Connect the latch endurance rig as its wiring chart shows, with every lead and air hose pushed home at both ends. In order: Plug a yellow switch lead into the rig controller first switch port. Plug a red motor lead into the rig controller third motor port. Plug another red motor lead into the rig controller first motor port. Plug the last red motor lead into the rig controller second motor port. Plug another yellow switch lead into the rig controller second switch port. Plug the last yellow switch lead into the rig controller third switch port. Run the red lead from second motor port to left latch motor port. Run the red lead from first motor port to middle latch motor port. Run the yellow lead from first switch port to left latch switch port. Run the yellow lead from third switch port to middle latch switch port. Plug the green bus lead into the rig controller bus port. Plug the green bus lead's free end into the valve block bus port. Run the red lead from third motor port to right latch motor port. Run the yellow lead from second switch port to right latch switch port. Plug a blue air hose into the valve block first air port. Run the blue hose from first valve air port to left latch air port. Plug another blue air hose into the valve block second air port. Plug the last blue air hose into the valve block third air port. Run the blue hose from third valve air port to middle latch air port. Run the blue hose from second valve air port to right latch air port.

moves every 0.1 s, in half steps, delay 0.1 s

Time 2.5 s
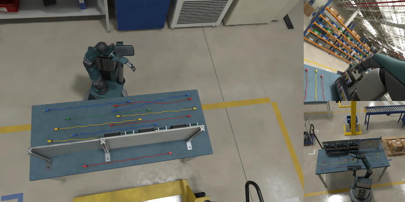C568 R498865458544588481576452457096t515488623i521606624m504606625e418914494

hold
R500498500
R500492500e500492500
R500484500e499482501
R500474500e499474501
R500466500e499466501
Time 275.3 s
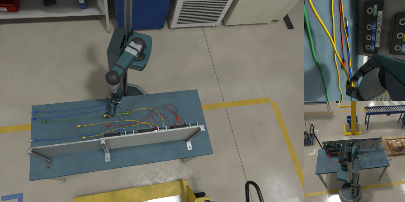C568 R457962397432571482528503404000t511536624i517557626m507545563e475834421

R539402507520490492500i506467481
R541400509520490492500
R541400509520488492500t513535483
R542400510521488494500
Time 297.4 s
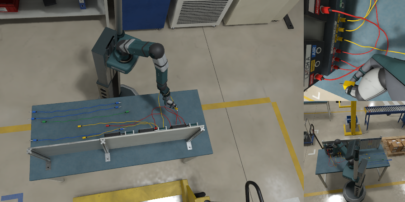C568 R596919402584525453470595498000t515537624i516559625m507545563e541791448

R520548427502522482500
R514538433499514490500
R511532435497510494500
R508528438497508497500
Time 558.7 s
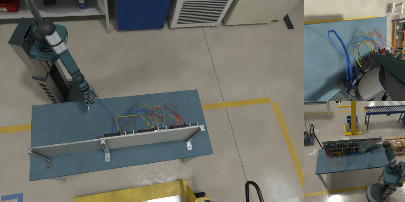C568 R432900397481571433587544522000t518536624i516558625m507545563e381779464

R610508513492478494500
R597526493489484494500
R581548469490490493500
R562564449490494493500
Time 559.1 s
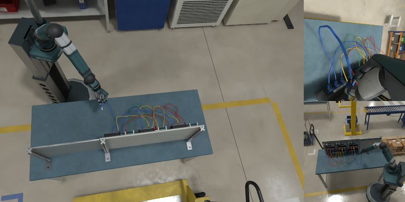C568 R454901398494567426585543531000t517537624i516558625m507545563e391785464

R546574438489498494500
R535578432492500494500
R530574429492502494500
R526562430493504495500
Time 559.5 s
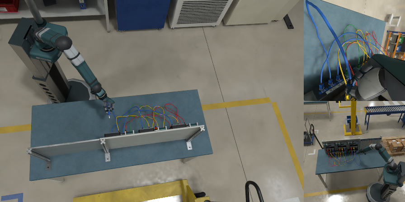C568 R465916386497562422586541530000t516537624i516558625m507545563e401802454

R518550431494504497500
R513538434497506497500
R510530437499506499500
R508526441500506500500
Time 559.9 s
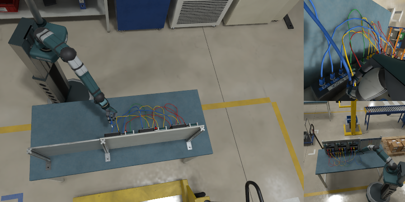C568 R470927371496560420588541526000t514537624i516558625m507545563e404818446

R506522451
R503512473
hold
R499500501
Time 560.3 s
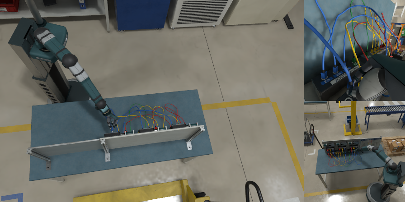C568 R472931361494560420588541524000t512537624i516558625m507545563e404828443

Rt509533483
hold
hold
hold
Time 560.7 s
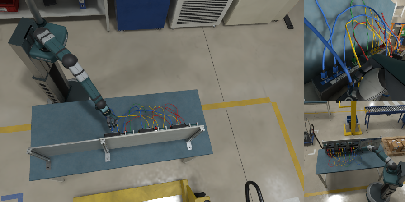C568 R471931361494559420588541524000t511537623i516558625m507545563e404828443

Rt510534483
hold
hold
hold
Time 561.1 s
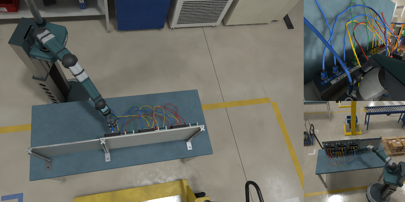C568 R471931361494559420588541524000t512537624i516558625m507545563e404828443

Rt511534483i507467482
hold
R500500492502508493500
R501502483503514486500
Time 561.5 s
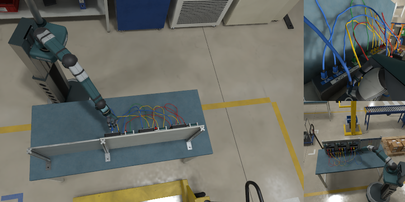C568 R471931361494559420588541524000t514536624i516558625m507545563e404828443

R502502479503512489500
R504500480
R500500489
Rt502534482i507467482
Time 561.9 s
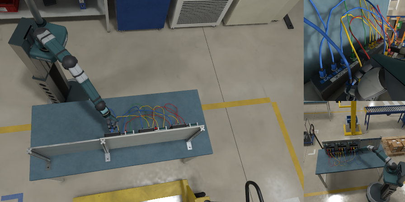C568 R472932357492561422592535517000t520536624i516558625m507545563e404831441

R499498496499500499500
R500500497
Rt500533483
hold
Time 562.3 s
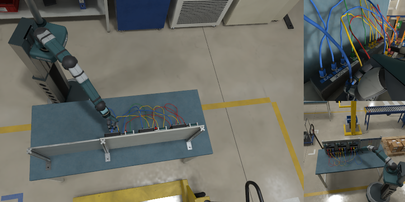C568 R472932357492561421592534517000t521537624i516558625m507545563e404831441

hold
hold
hold
Rt499533483
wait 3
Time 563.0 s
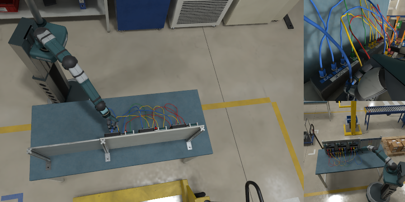C568 R472932357492561421592534517000t520537624i516558625m507545563e404831441

Rt498533483i507466481
hold
hold
hold
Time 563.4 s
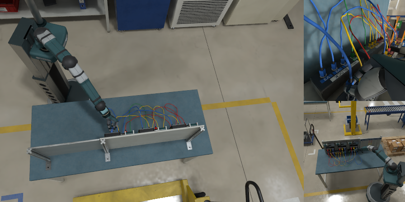C568 R472932357492561421592534517000t520537624i516558625m507545563e404831441

hold
hold
Rt497533484
hold
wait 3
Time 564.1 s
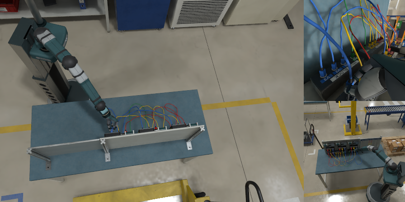C568 R471932357492561421592534517000t519536624i516558625m507545563e404831441

hold
hold
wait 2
Rt497533483
hold
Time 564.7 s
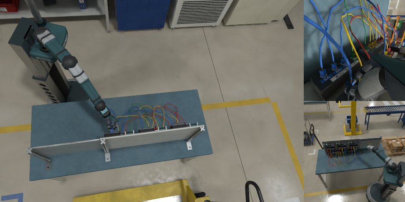C568 R471932357492561421592534517000t519536624i516558625m507545563e404831441

hold
hold
hold
hold
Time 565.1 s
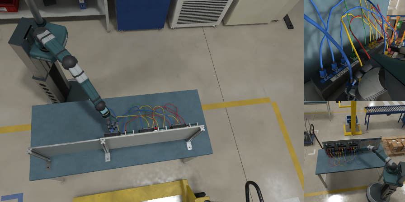C568 R471932357492561421592534517000t518537624i516558625m507545563e404831441

hold
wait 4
Rt497533483i507465480
hold
hold
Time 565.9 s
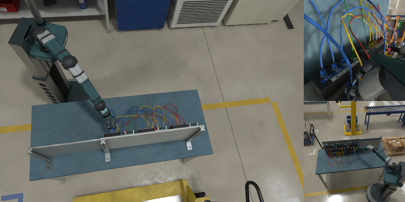C568 R471932357492561421592534517000t517537624i516558625m507545563e404831441

R504500502
R502500511
R501502513500498500500
R501502510t506532484
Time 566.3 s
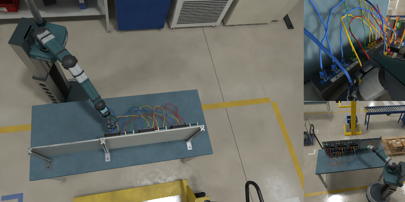C568 R471932359492561421592534517000t506538623i517557625m507545563e404830442

Rt515531486i506468482
Ri504480488
Rt521519493i501494497
Rt510508498i499505505
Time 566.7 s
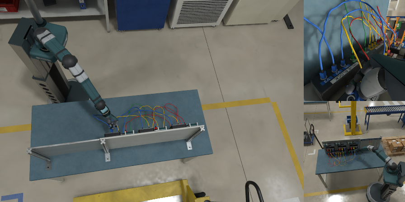C568 R471932359493561421592534518000t509558615i522528610m507546562e404830442

Rt508503500i498507506
Rt506482509i495523513m500497509
Rt505483509i496520512m500497512
Rt505484507i497516509
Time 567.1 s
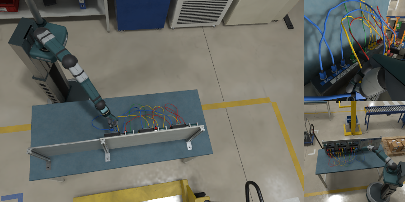C568 R471932360493561421592534518000t510552619i519537619m507544567e404830442

Rt506490505i498509505
Rt507494504i499507503
Rt507492504i498510504
Rt506495502i499507503m500500497
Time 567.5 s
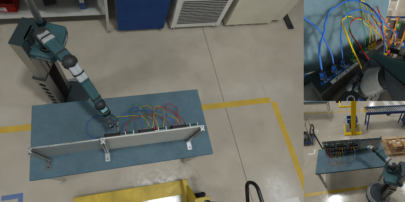C568 R471932360493561421592534518000t508550621i519540621m507544575e404830442

Rt506492503i499510504
Rm500500498
Ri500510504m500500501
Rt505492502
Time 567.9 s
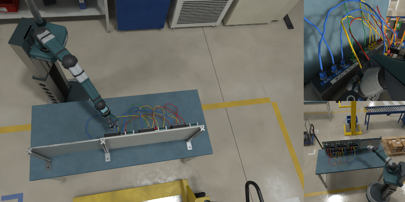C568 R471932359493561421592534518000t508549621i519542622m507544572e404830442

hold
Ri500507503m500500501
Rt504495502i501506502
Rt504496502i501505502m500499500
Rt504498501i501504502m500500497
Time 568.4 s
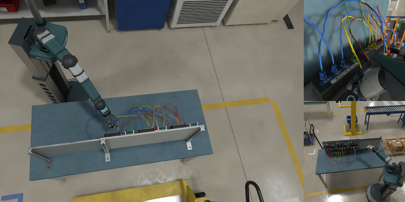C568 R471932359493561421592534518000t509546621i519543623m506544574e404830442

R491496508t503497501i501504502
R475490526t503494502i501508503m500500499
R460488539503508494500t502487502i500513503m500500502
R450490546511520485500t503485502i500518503m500500503
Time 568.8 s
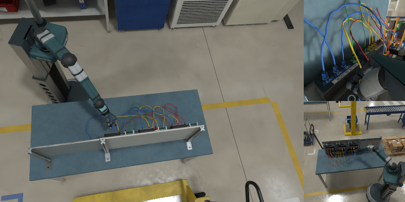C568 R468931363493561421593534517000t509545622i520547624m507544572e403826443

R450496540518530478500t502489501i500511502
R456502532521534473500i499509500
R461506528522536471500t501497500
R464504525522536471500t502498500
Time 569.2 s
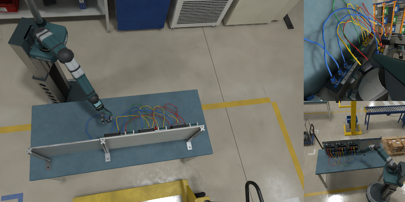C568 R458931372488572432599516500006t512532623i520562627m506544574e400816444

R462504527522536471500t502498501i499502499
R461504525521536470500i498501499
R462508524521536470500t501498500i498502499
R462508524521536470500t501499500i498501500
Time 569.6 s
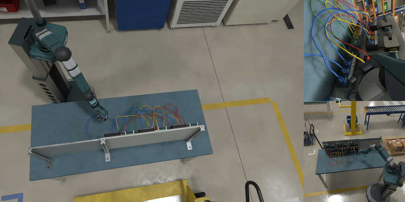C568 R450932378490584447597496474009t514529624i518564626m506544574e398811444

R462508524521534470500t501498500i498502500
R461510525521534470500t501499501i498501500
R461512522520534468500
R461514522520534468500
